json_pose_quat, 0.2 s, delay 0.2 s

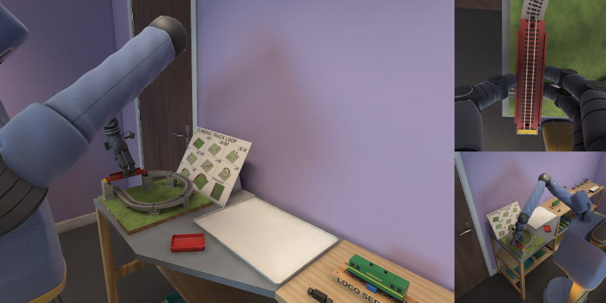R 506 316 126, 22 -2 -98, -3 -100 1, 37, tips 0 -31 176, 15 28 178, -15 28 178. Camera 98 -824 566, 63 72 -29, 76 -66 2
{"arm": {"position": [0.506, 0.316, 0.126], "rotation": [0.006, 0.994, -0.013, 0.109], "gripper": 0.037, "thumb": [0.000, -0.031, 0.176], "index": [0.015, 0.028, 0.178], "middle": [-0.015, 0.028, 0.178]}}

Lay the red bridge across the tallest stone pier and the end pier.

{"arm": {"position": [0.504, 0.316, 0.116], "rotation": [0.006, 0.994, -0.013, 0.108], "gripper": 0.022, "thumb": [0.000, -0.015, 0.171], "index": [0.015, 0.015, 0.174], "middle": [-0.015, 0.016, 0.175]}}
